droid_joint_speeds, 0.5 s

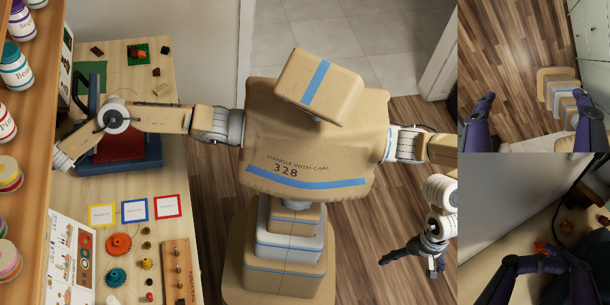R joints -20 104 -32 57 -62 2 -91, 41 -860 50, -44 -47 -77, -86 46 22, 0, tips 0 29 105, 0 26 146. L joints 143 36 -116 110 -84 40 -113, 351 279 227, 0 0 -100, 0 -100 0, 126, tips 0 75 146, 0 -74 147. Torso joints 435. Base. Camera 893 -146 1356, -59 -7 -80, -13 99 1

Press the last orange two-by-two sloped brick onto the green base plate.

[-0.25, -0.09, 0.26, -0.07, 0.02, -0.05, -0.01, 1.00, 0.000, 0.000, 0.000, 0.000, 0.000, 0.000, 0.00, 0.00, 0.00, 0.00, 0.00, 0.00, 0.00, 0.00, 0.000, 0.000, 0.000, 0.000, 0.000, 0.000, 0.000, 0.000, 0.000, 0.000]
